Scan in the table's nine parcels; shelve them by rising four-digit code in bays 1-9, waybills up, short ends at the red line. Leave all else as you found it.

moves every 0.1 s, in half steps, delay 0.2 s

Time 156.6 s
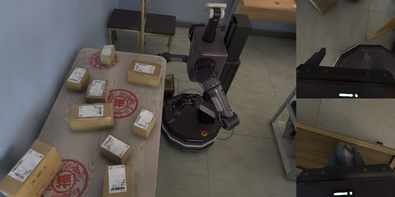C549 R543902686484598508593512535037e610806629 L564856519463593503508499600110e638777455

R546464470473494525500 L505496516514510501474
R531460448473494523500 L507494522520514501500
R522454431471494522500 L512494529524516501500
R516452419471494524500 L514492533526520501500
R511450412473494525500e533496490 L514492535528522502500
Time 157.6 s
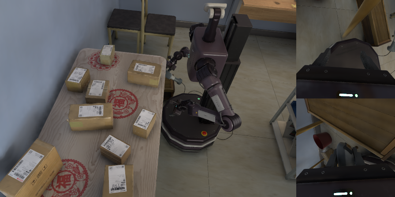C549 R559879657446575463572564525037e628804622 L569853533469583546534465587084e634765444

R511444406471494524500e554470495 L516488533528522502500
R511444408471494524500e548470495 L516488533528522502500
R513446411471494524500e546468501 L516488533530522502500
R513446411473494525500e546466507 L516488533530522502500
R513444413473494525500e541466510 L516488531528522500500
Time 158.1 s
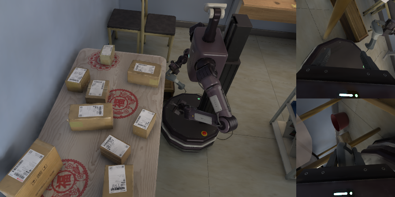C549 R563863629434546441552585507037e646795621 L574850543481564574552442563084e629766442

R515444413471494524500e537468514 L516486531528520500500
R517444413473494523500e531468520 L516486531530520502500
R517444415473494523500e525470523 L518486531530522502500
R516448421475496523500e519476527 L516488529526520501500
R511468453483498513500e509488519 L509494517516512501500
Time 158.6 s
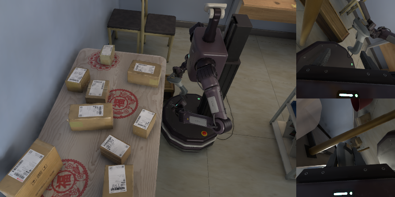C549 R567847605430513429531594487037e657786623 L578846552498541591562429533084e624773444

hold
hold
R500500500
L500498500
Re505490524
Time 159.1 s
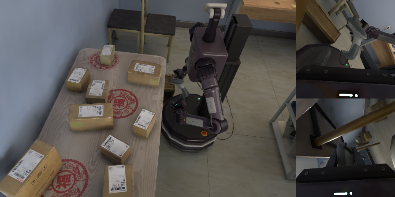C549 R569842596431500428524595478037e659783627 L580845555505531595565427521084e621778447

Re507478552
Re505474562
Re499474560
Re496466578
Re490456604
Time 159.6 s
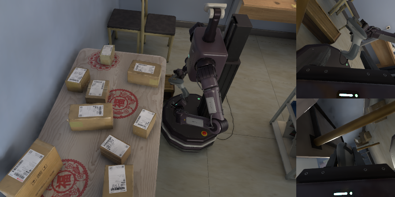C549 R569842596431500428524595478037e660780634 L580845555504531595565427521084e621778447

Re486468571
Re485478553
Re481480551
Re477482549
Re474484545
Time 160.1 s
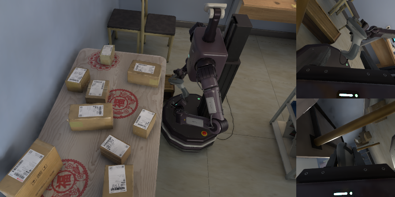C549 R569842596431500428524595478037e657772652 L580845555504531595565427521084e621778447

Re476490535
hold
hold
hold
R502496500 L500498500
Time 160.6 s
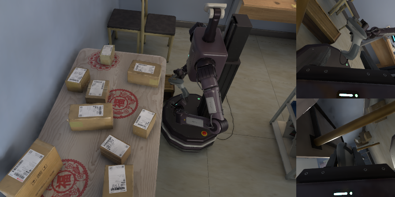C549 R569842596431501428524595478037e652768662 L580845555504531595565427521084e621778447

R500488500e498490502 L500490500e500490500
R500478500e498480502 L502478500e500478502
R500468500e498470500 L502468500e500468502
R500460500e500462500 L500460500e500462500
R500452500e502456500 L500452500e500456498
R500448500e504452500 L500448500e500454496
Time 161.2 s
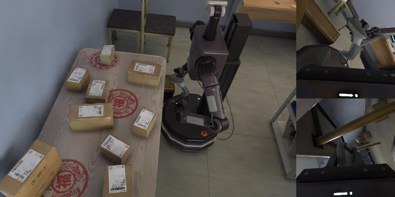C549 R569837596431501428524595478037e652764662 L580840555505531595565427521084e621774446

R502452498498500500500e502456500 L500454500e500458498
R502458498e500460500 L500460500e500460500
R500460500e500460498 L502460500e500460500
R500462500e500462498 L500462500e500460502
R500460500e500460498 L500462500e500460502
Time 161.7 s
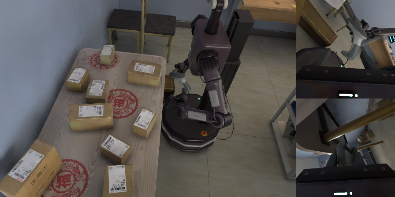C549 R569825596431500428524595478037e652751663 L580828555504531595564427521084e621761446

R500456500e500458500 L500458500e500458500
R500456500e502458500 L502456500e500458498
R500460498e500460500 L500460500e500460500
R500460498e500460500 L500460500e500460502
R500458500e500458500 L500458500e500458500
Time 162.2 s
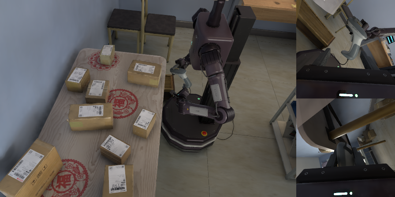C549 R569814596431500428524595478037e652740662 L580817555504531595565427521084e621750446

R500456500e502456500 L502456498e500458498
R500458500e502458500 L500458498e500460500
R502460500e500460498 L500462500e500462502
R502458500e500460498 L500460500e500460502
R500458500e500460500 L500458500e500460500
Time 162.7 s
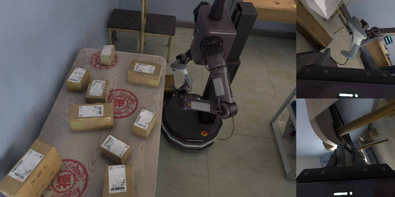C549 R569801596431500428524595478037e652729663 L580804555505531595564427521084e621738446

R500460500e500462500 L502460500e498462500
R500464498e500464498 L502464500e498464500
R500470498e498468498 L500470500e498466504
R500480500e496476498 L500480500e500476506
R500490502e498488498
